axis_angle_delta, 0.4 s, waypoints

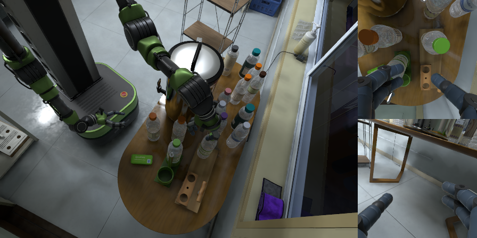R 328 -28 352, 69 70 -20, 71 -60 36, 77, tips 0 -48 146, 12 46 147, -12 46 147. L 780 27 723, 0 0 -100, 99 16 0, 42, tips 0 30 146, 12 -29 146, -12 -29 147. Base. Camera 867 -315 1435, -24 41 -88, 77 63 9

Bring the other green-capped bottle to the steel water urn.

right position: 0.0 0.0 0.0; gripper: 7.7; thumb: 0.0 0.0 0.0; index: 0.0 0.0 0.0; middle: 0.0 0.0 0.0
left position: 3.7 5.3 -0.4; rotation: 0.00 -0.04 1.00 7.5; gripper: 4.2; thumb: 0.0 0.0 0.0; index: 0.0 0.0 0.0; middle: 0.0 0.0 0.0
base: 0.0 0.0 0.0
